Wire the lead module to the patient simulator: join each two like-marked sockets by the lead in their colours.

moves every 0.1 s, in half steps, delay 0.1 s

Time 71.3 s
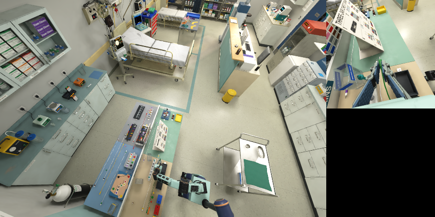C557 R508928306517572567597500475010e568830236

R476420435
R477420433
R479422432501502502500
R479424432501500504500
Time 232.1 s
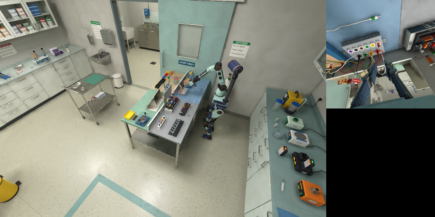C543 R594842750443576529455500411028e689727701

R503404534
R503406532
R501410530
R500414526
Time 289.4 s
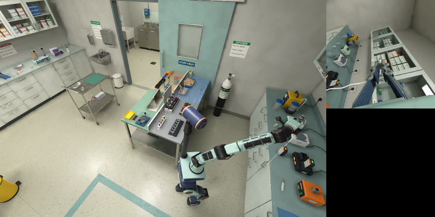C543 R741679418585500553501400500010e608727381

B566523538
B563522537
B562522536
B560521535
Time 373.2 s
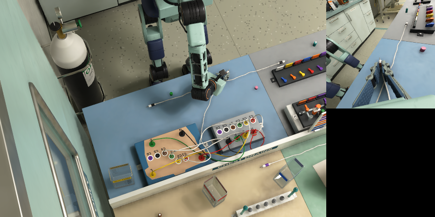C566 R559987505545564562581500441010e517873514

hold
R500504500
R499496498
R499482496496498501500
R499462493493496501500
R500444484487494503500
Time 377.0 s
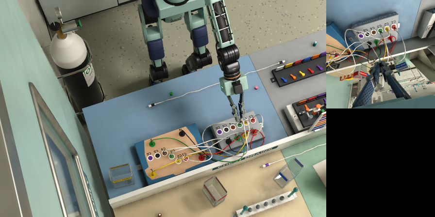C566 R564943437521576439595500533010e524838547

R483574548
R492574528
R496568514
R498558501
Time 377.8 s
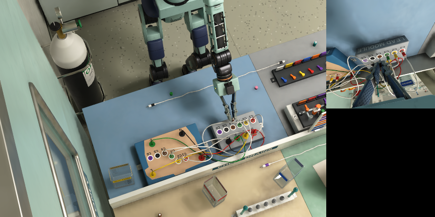C566 R561967445521577439595500532010e529845540

R506506482
R506504482
R504504489
hold
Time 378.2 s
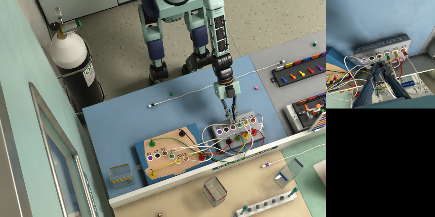C566 R562969442521577439595500532010e530847537

R502500499
hold
hold
R500504500
R499508498500500503500
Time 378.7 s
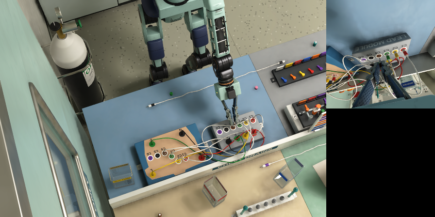C566 R563969441521577439595500532010e530847537

R499512498
R500512500500500503500
R500512500
R500510500
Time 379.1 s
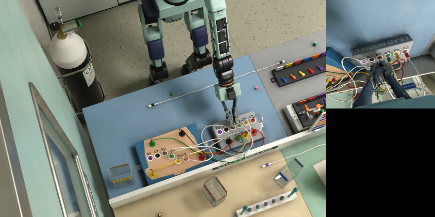C566 R562971441519577439595502532010e532849536

R500506500
hold
hold
R500512500
R500524500
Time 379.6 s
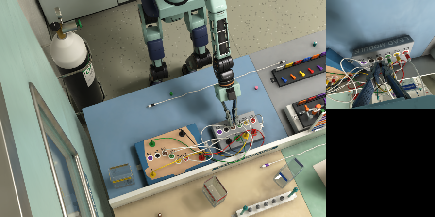C566 R562972441519577439595502532010e533850536

R500536500
R500546500
R500540503
R500538503
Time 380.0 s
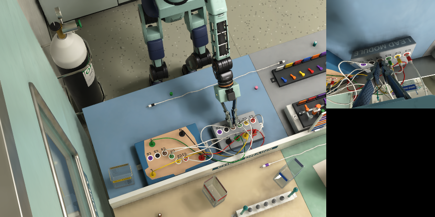C566 R562975441520575437595502532010e534852534

R500524503
R498508501
R498500501
R498494501
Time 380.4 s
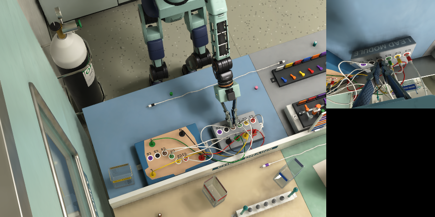C566 R563975441520576438595502532010e533851535

R500492503
hold
R500492500
hold
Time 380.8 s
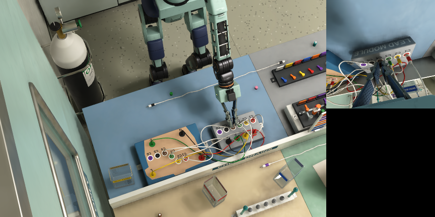C566 R563975441519577440595502532010e533851535

R500492500499500498510
R500492500499500498509
hold
hold
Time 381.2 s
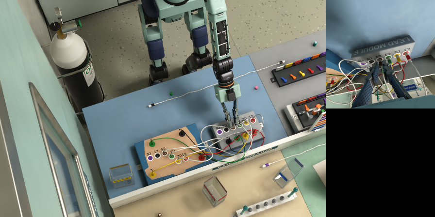C566 R563973441520577439595501532019e532850535

hold
R498502501
hold
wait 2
R500496503
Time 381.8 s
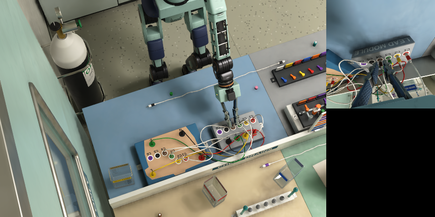C566 R562974441520577439595501532019e532850535

R498488507501500502500
R496478514501496504500
R492470519504494507509
R488464526507490512500
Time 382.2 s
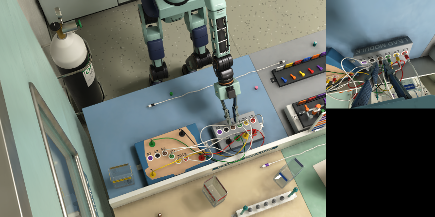C566 R561969444519578441594504535021e531846539

R483460527510486518500
R472468526511484522500
R464480522513480525500
R451492519514480527500
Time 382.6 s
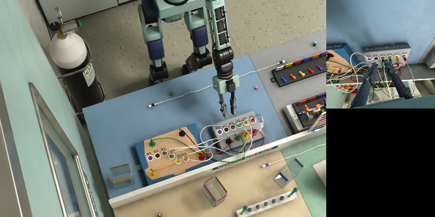C566 R556962450512585449587515547028e527840544

R444498517514480527500
R442502517514478527500
R439504517516478529500
R439506517516478529500
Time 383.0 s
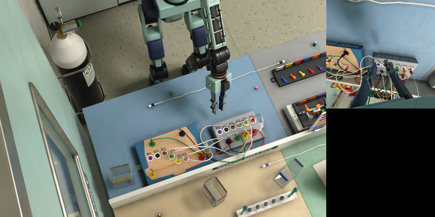C566 R544962453503591459575525561028e523839544

R439506517514480527500
R437506515513480528500
R439506517513478528500
R439506517516478529500e507504496
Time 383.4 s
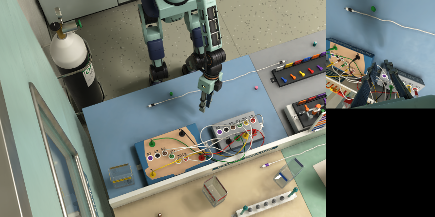C566 R531964457489594468558532575028e521839543

R439504517516480529500
R440504516513480528500
R437506518513478528500
R437506518514478527500
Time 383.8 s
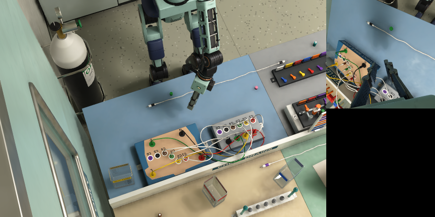C566 R517965460474593475537534586028e522840542

R439504517516480529500
R437504515514480530500
R440504516513478528500
R439504517513478528500
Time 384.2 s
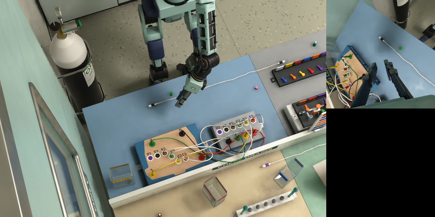C566 R503966464458589479515529594028e524842541

R439504517514480527500
R439504517514480527500
R440504516513478528500
R443508516513478528500
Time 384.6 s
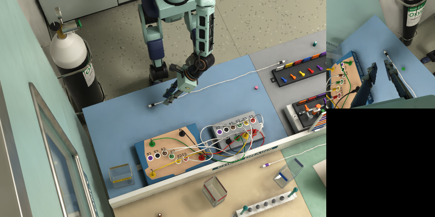C566 R488967468442579480491519598028e527844539

R446512513513480528500
R456518510513482525500
R469526507512482524500
R481530505509484521500
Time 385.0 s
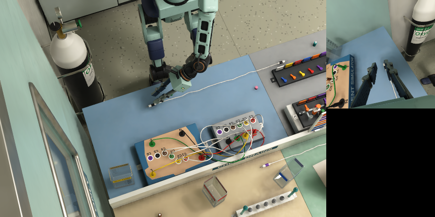C566 R478971470431569478474506596028e533850535

R491530502507490515500
R496522501504494507500
R500514500
R501508502501500502500
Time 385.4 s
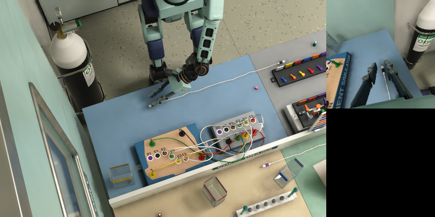C566 R477976471428565476469501595028e538856533

R500502500501500502500
hold
R500500500
hold
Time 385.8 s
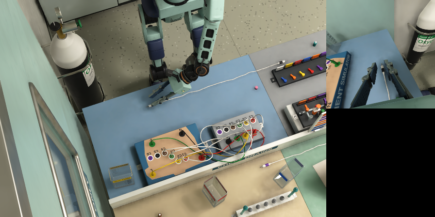C566 R477976471427564476469500595028e538856532

hold
R500510500500500500490
R500520500
R500532500500498500500
R501538502
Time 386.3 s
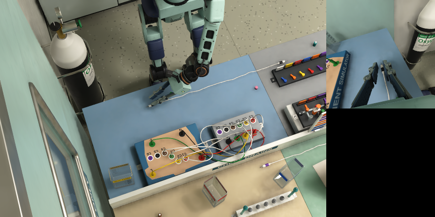C566 R477978471427564476469500595018e539858531

R501540502500498500500
R500534500
R500522500
R500514500
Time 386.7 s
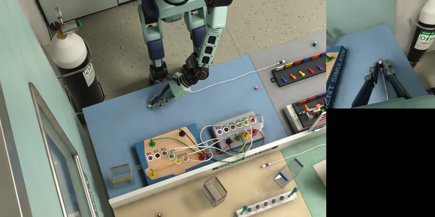C566 R477987471427564475468500595018e542865528

R500510500499498498491
R500510500500498497491
R502510499502500499491
hold
